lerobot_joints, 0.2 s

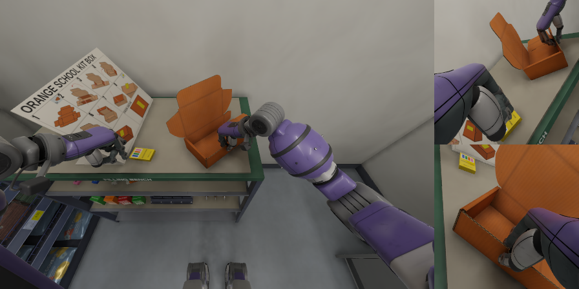R joints 49 28 -41 110 44 -76 1, 457 -36 940, 0 0 -100, 66 75 0, 0, tips 16 39 124, 20 53 125, 4 52 124, -13 50 121. L joints -5 52 28 139 67 -70 -2, 352 272 1033, 15 -8 -98, -87 47 -17, 0, tips 22 -44 81, 17 -48 125, 6 -44 75, -10 -40 66. Torso joints 497. Base. Head 0 52. Camera 123 0 1384, 62 0 -79, 0 -100 0
{"right_j1.pos": 48.9, "right_j2.pos": 27.5, "right_j3.pos": -40.7, "right_j4.pos": 110.1, "right_j5.pos": 43.8, "right_j6.pos": -76.3, "right_j7.pos": 1.2, "right_grip.pos": 0, "right_thumb_x.pos": 15.6, "right_thumb_y.pos": 39.5, "right_thumb_z.pos": 123.8, "right_index_x.pos": 20.0, "right_index_y.pos": 52.7, "right_index_z.pos": 124.7, "right_middle_x.pos": 4.1, "right_middle_y.pos": 51.8, "right_middle_z.pos": 124.2, "right_ring_x.pos": -12.7, "right_ring_y.pos": 49.7, "right_ring_z.pos": 121.3, "left_j1.pos": -5.1, "left_j2.pos": 51.6, "left_j3.pos": 28.1, "left_j4.pos": 139.3, "left_j5.pos": 67.3, "left_j6.pos": -69.6, "left_j7.pos": -1.7, "left_grip.pos": 0, "left_thumb_x.pos": 21.5, "left_thumb_y.pos": -44.0, "left_thumb_z.pos": 80.6, "left_index_x.pos": 17.1, "left_index_y.pos": -48.2, "left_index_z.pos": 124.6, "left_middle_x.pos": 5.7, "left_middle_y.pos": -43.7, "left_middle_z.pos": 74.6, "left_ring_x.pos": -10.1, "left_ring_y.pos": -40.0, "left_ring_z.pos": 66.0, "t1.pos": 497.1, "forward.pos": 0.0, "left.pos": 0.0, "turn_left.pos": 0.0, "pan.pos": 0.0, "tilt.pos": 52.0}

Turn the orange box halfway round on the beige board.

{"right_j1.pos": 46.3, "right_j2.pos": 23.5, "right_j3.pos": -42.0, "right_j4.pos": 114.3, "right_j5.pos": 29.7, "right_j6.pos": -81.4, "right_j7.pos": 17.1, "right_grip.pos": 0, "right_thumb_x.pos": 17.3, "right_thumb_y.pos": 57.9, "right_thumb_z.pos": 116.4, "right_index_x.pos": 19.7, "right_index_y.pos": 41.5, "right_index_z.pos": 119.9, "right_middle_x.pos": 4.7, "right_middle_y.pos": 48.0, "right_middle_z.pos": 121.6, "right_ring_x.pos": -12.0, "right_ring_y.pos": 47.7, "right_ring_z.pos": 119.9, "left_j1.pos": -5.1, "left_j2.pos": 51.6, "left_j3.pos": 28.0, "left_j4.pos": 139.3, "left_j5.pos": 67.3, "left_j6.pos": -69.6, "left_j7.pos": -1.7, "left_grip.pos": 0, "left_thumb_x.pos": 21.5, "left_thumb_y.pos": -44.1, "left_thumb_z.pos": 80.7, "left_index_x.pos": 17.0, "left_index_y.pos": -48.0, "left_index_z.pos": 124.9, "left_middle_x.pos": 5.7, "left_middle_y.pos": -43.7, "left_middle_z.pos": 74.5, "left_ring_x.pos": -10.1, "left_ring_y.pos": -40.0, "left_ring_z.pos": 65.9, "t1.pos": 497.1, "forward.pos": 0.0, "left.pos": -0.1, "turn_left.pos": 0.0, "pan.pos": 0.2, "tilt.pos": 51.8}
